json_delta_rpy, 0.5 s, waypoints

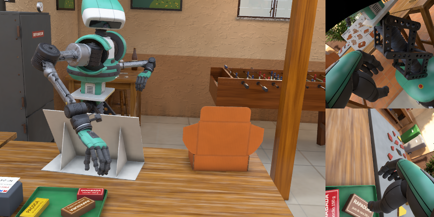R 195 -792 931, -3 -23 -97, 88 -47 9, 67, tips 15 6 125, 21 88 125, 4 88 125, -13 88 121, -27 90 109. L 182 387 968, -9 -25 -96, 30 92 -27, 38, tips 15 -21 124, 21 -73 126, 4 -74 125, -13 -74 122, -27 -76 110. Base. Camera 491 -1904 1461, -6 96 -26, 100 8 4

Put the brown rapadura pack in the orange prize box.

{"right": {"position": {"x": -42.3, "y": -30.7, "z": -19.9}, "rotation": {"roll": 0.0, "pitch": 0.0, "yaw": -2.0}, "grip": 0.70, "thumb": {"thumb_x": 0.0, "thumb_y": -0.6, "thumb_z": 0.0}, "index": {"index_x": 0.0, "index_y": -0.2, "index_z": 0.0}, "middle": {"middle_x": 0.0, "middle_y": -0.2, "middle_z": 0.0}, "ring": {"ring_x": 0.0, "ring_y": -0.2, "ring_z": 0.0}, "little": {"little_x": -0.8, "little_y": -0.3, "little_z": 0.3}}, "left": {"position": {"x": -0.1, "y": 0.1, "z": -0.1}, "grip": 0.40, "thumb": {"thumb_x": 0.1, "thumb_y": 0.2, "thumb_z": 0.0}, "index": {"index_x": 0.0, "index_y": 0.8, "index_z": 0.0}, "little": {"little_x": -0.1, "little_y": -0.1, "little_z": 0.0}}, "base": {"forward": 0.0, "left": 0.1, "turn_left": 0.0}}
